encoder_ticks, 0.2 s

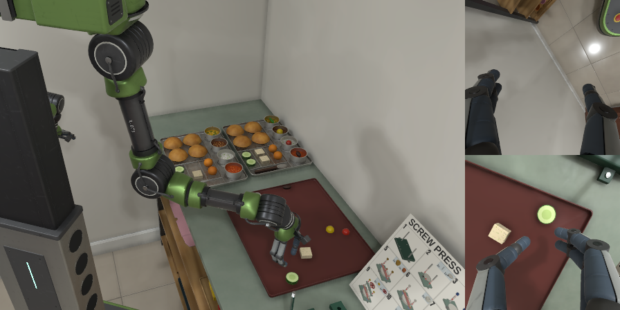R joints 89 2 87 34 -65 110, 135 -673 927, -6 -11 -99, -87 50 -1, 39, tips 0 -29 146, 12 27 146, -12 27 146. L joints 9 -9 101 -10 -108 -14, 414 293 927, 37 7 -93, -93 11 -36, 126, tips 0 75 145, 12 -74 147, -12 -74 147. Torso joints 823. Base. Camera -820 -727 2002, 78 20 -59, 26 -96 3
3063,2068,3042,2437,1310,3298,39,0,-29,146,12,27,146,-12,27,146,2149,1943,3193,1931,816,1890,126,0,75,145,12,-74,147,-12,-74,147,823,0,0,2048

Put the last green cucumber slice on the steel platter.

3095,2103,2996,2438,1322,3278,39,0,-28,146,12,28,146,-12,27,146,2149,1943,3193,1931,816,1891,126,0,75,145,12,-74,147,-12,-74,147,823,0,0,2048
